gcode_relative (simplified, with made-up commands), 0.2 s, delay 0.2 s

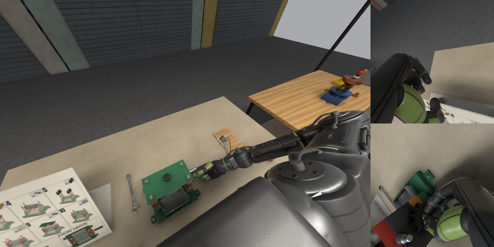R 255 -165 868, 3 100 2, 39 0 -92, 4, tips 16 40 121, 23 58 123, 6 60 123, -10 40 64, -21 39 58. L 412 334 1159, 0 0 -100, -83 -56 0, 14, tips 17 -26 106, 17 -68 107, 6 -43 74, -10 -40 66, -21 -39 59. Base. Head -28 47. Camera 91 -38 1423, 60 -32 -73, -47 -88 0

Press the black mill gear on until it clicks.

T1 G91 G1 X-0.1 Y5.2 Z-0.9 A0.0 B0.0 C0.0 S29.2
T1 M100 (thumb) -0.5 -3.5 0.1
T1 M100 (index) 0.0 3.8 0.2
T1 M100 (middle) 0.9 1.8 -0.1
T2 G91 G1 X-0.1 Y-0.7 Z0.2
